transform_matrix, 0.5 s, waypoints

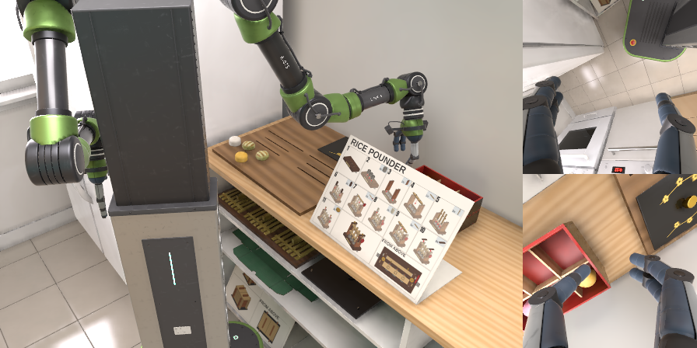R 231 -718 151, 21 0 -98, 97 13 21, 54, tips 0 -36 146, 12 35 146, -12 35 147. L 145 223 124, 25 2 -97, -97 -5 -25, 126, tips 0 75 145, 12 -74 147, -12 -74 147. Base. Camera -1080 -182 987, 83 -5 -56, -7 -100 -2
right matrix: -0.124 0.969 0.215 0.231 0.992 0.126 0.003 -0.718 -0.024 0.213 -0.977 0.151; gripper: 0.054; thumb: 0.000 -0.036 0.146; index: 0.012 0.035 0.146; middle: -0.012 0.035 0.147
left matrix: 0.053 -0.967 0.248 0.145 -0.999 -0.051 0.015 0.223 -0.002 -0.248 -0.969 0.124; gripper: 0.126; thumb: 0.000 0.075 0.145; index: 0.012 -0.074 0.147; middle: -0.012 -0.074 0.147
base: 0.000 0.000 0.000

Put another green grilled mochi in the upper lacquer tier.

right matrix: -0.767 0.633 0.109 0.313 0.640 0.765 0.065 -0.576 -0.042 0.119 -0.992 0.136; index: 0.012 0.036 0.147; middle: -0.012 0.036 0.147
left matrix: 0.053 -0.968 0.247 0.145 -0.999 -0.051 0.014 0.223 -0.001 -0.247 -0.969 0.124
base: -0.001 0.000 0.000
